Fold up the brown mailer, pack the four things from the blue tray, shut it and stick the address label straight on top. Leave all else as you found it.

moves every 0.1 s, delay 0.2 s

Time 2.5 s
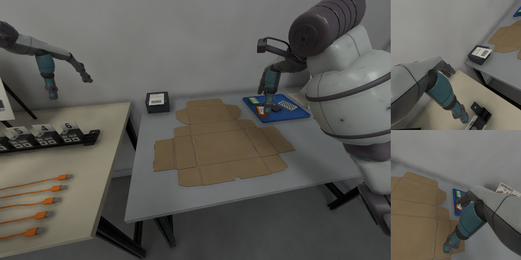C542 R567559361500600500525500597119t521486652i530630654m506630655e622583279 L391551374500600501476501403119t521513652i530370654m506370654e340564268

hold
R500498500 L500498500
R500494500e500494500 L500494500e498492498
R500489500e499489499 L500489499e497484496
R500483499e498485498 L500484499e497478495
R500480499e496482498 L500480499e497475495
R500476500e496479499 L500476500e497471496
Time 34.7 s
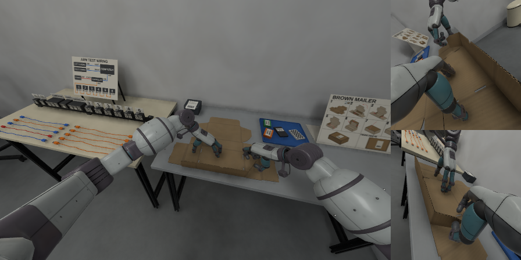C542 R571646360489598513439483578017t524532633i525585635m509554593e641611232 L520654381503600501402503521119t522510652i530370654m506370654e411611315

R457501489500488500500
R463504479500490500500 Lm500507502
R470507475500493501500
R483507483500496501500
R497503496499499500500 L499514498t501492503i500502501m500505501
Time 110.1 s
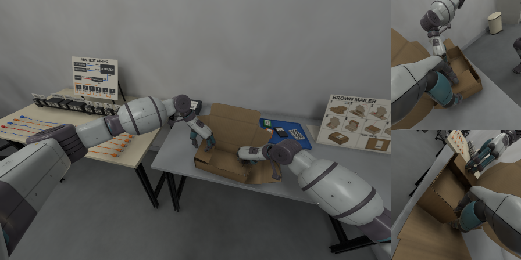C542 R571654363514594532412497548000t522546653i529565654m506564653e643606239 L511633374500600500407500537033t521468653i530415654m506413654e393579326

L497520501m500502500
L500528501i501501501m500502500
L498531502
L496531502
Li501497503
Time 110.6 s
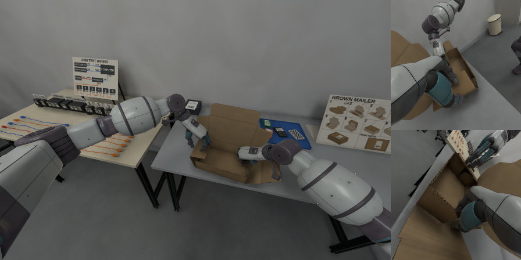C542 R571654364514594532412497548000t522547653i529565654m506564653e642606240 L508634374503600499407503536029t521468653i530419653m506418653e392581325

L496530502i501496503m500497502
hold
Li500495503m499496502
Li500494503
L496523502i500493504
L497509502m500495502
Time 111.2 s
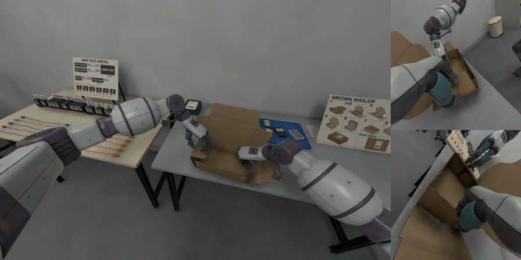C541 R572654364514594532412497548000t522547653i529565654m506564653e643606240 L508634374505600498407505536029t521468653i530419653m506418654e392581325

L503502512i501494503
L513501531m500501500e524493516
L516502535m500502499
L510511520i500501499m500503499
L503519506i500502498
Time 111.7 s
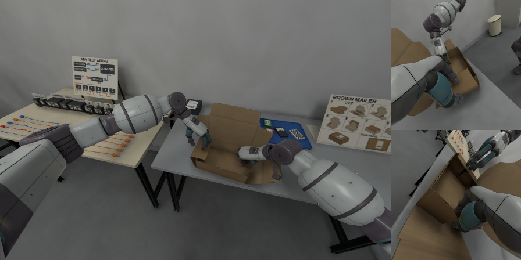C542 R572654363514594532412497548000t522546653i529565654m506564653e643605239 L510633380501600499407502537035t521468653i530411657m506414655e399579328

L499524502i500503498
L498526503i499503499
L497526503i499504499
L497517503i499504500
L497502503i499504500m500498501
